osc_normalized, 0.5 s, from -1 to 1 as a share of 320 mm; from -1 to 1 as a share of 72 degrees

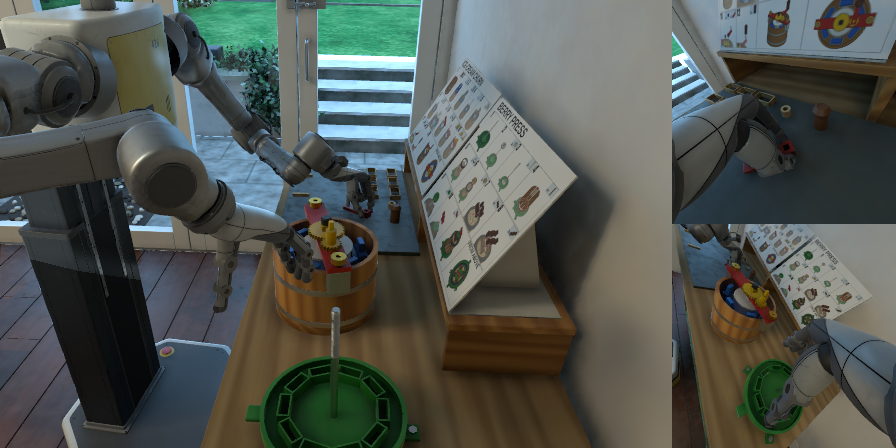R 461 -409 1056, 0 0 -100, 68 73 0, 104, tips 9 -10 133, 25 112 135, 6 113 135, -11 113 131. L 562 254 830, 34 -22 -91, -53 -85 0, 10, tips 15 -32 134, 16 -68 136, 7 -47 80, -10 -43 72. Base. Camera 637 -931 1463, -11 86 -50, 99 14 2

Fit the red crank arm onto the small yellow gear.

[0.000, 0.000, 0.000, 0.000, 0.000, 0.000, -1.00, 0.000, 0.000, 0.000, 0.000, 0.000, 0.000, 0.000, 0.000, 0.000, 0.000, 0.000, 0.000, 0.000, 0.000, 0.000, 0.000, 0.000, 0.000, 1.00, 0.007, -0.056, -0.018, 0.011, 0.053, -0.020, 0.000, 0.000, -0.010, 0.000, 0.000, -0.009, 0.000, 0.000, 0.000]
